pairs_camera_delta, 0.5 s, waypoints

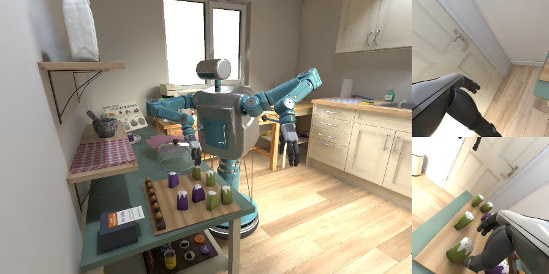R -55 124 1102, 2 95 30, 31 28 -91, 60, tips 15 9 124, 24 84 125, 7 84 125. L 334 84 867, 3 95 30, -4 -30 95, 96, tips 15 12 123, 21 -106 124, 4 -106 125. Base. Camera 556, -2 -95 -30

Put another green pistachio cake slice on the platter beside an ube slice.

R: position x=+8 y=+3 z=+0 rotation rx=-0.2 ry=-0.5 rz=-0.6 grip=+1 thumb thumb_x=+0 thumb_y=+0 thumb_z=+0 index index_x=+0 index_y=+0 index_z=+0 middle middle_x=+0 middle_y=+0 middle_z=+0 | L: position x=+0 y=+0 z=+0 | base forward=+0 left=+0 turn_left=+0.0
